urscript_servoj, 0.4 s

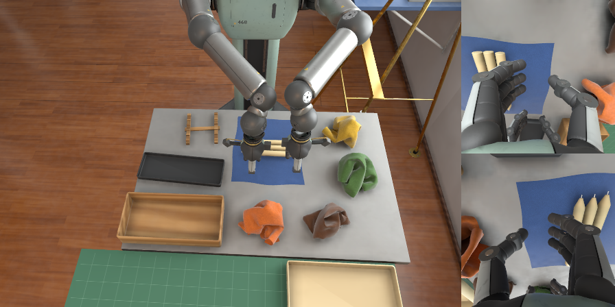R joints 108 -8 -128 49 -70 39 -30, 655 -8 853, -1 0 -100, -100 2 1, 32, tips 0 -25 145, 23 24 147, 0 24 147, -23 23 147. L joints 109 12 -118 63 -77 26 -42, 660 137 874, 1 1 -100, 100 -2 1, 35, tips 0 25 144, 23 -27 146, 0 -27 146, -23 -27 146. Torso joints 607. Base. Camera 1269 -16 1870, -54 -6 -84, -5 100 -4
servoj([1.8773, -0.1420, -2.2268, 0.8629, -1.2173, 0.6786, -0.5305]) # right
rq_move(191) # right
set_thumb([0.000, -0.025, 0.145]) # right
set_index([0.023, 0.024, 0.147]) # right
set_middle([0.000, 0.024, 0.147]) # right
set_ring([-0.023, 0.023, 0.147]) # right
servoj([1.9024, 0.2077, -2.0649, 1.0909, -1.3422, 0.4596, -0.7303]) # left
rq_move(185) # left
set_thumb([0.000, 0.025, 0.144]) # left
set_index([0.023, -0.027, 0.146]) # left
set_middle([0.000, -0.027, 0.146]) # left
set_ring([-0.023, -0.027, 0.146]) # left
set_torso([0.607])
set_base([0.000, 0.000, 0.0000])

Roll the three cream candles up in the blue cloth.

servoj([1.8562, -0.1602, -2.2628, 0.8091, -1.2048, 0.7042, -0.5543]) # right
servoj([1.8222, 0.1774, -1.9800, 0.9784, -1.4028, 0.3857, -0.8013]) # left
rq_move(194) # left
set_thumb([0.000, 0.022, 0.144]) # left
set_index([0.023, -0.024, 0.146]) # left
set_middle([0.000, -0.024, 0.146]) # left
set_ring([-0.023, -0.024, 0.146]) # left
